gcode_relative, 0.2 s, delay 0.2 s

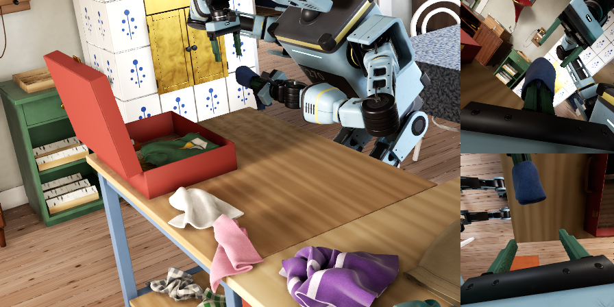R 422 -120 244, -1 10 -99, 99 15 0, 80. L 407 -10 170, 16 -98 7, -86 -11 50, 4. Base. Camera 1476 1839 791, -43 -82 -38, -86 50 -11

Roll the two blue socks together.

T2 G91 G1 X0.0 Y0.0 Z0.0 A0.0 B0.0 C0.0 S0.0
